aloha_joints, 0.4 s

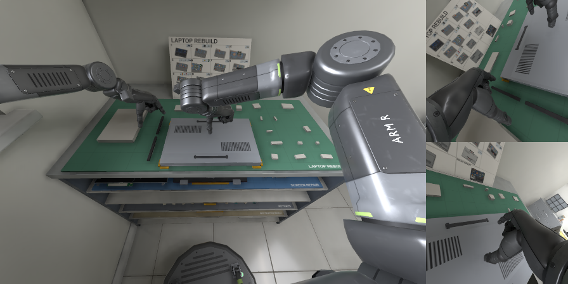R joints 118 16 -116 93 75 -97 128, 557 -134 74, 7 -10 -99, 56 -82 12, 57, tips 15 -3 124, 15 96 125, 6 43 74, -10 40 66, -21 39 60. L joints 121 26 -131 71 140 -37 -29, 638 125 76, 0 0 -100, -64 77 0, 69, tips 15 12 123, 15 -101 125, 6 -44 74, -10 -40 66, -21 -39 59. Torso joints 211. Base. Head -11 41. Camera 138 -16 454, 65 -15 -75, -20 -98 3
[2.120, 0.457, -2.281, 1.244, 2.437, -0.654, -0.514, 0.72, 0.015, 0.012, 0.123, 0.015, -0.101, 0.125, 0.006, -0.044, 0.074, -0.010, -0.040, 0.066, -0.021, -0.039, 0.059, 2.061, 0.285, -2.027, 1.626, 1.301, -1.692, 2.238, 0.60, 0.015, -0.003, 0.124, 0.015, 0.096, 0.125, 0.006, 0.043, 0.074, -0.010, 0.040, 0.066, -0.021, 0.039, 0.060, 0.211, 0.000, 0.000, 0.000, -0.199, 0.722]

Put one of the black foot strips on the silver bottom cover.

[1.972, 0.612, -1.994, 1.309, 2.374, -0.877, -0.860, 0.45, 0.015, -0.010, 0.116, 0.015, -0.087, 0.121, 0.006, -0.044, 0.074, -0.010, -0.040, 0.066, -0.021, -0.039, 0.059, 2.142, 0.596, -2.075, 1.923, 1.126, -1.447, 1.942, 0.60, 0.016, -0.003, 0.124, 0.015, 0.096, 0.125, 0.006, 0.043, 0.074, -0.010, 0.040, 0.066, -0.021, 0.039, 0.060, 0.213, 0.000, 0.000, 0.000, -0.199, 0.721]
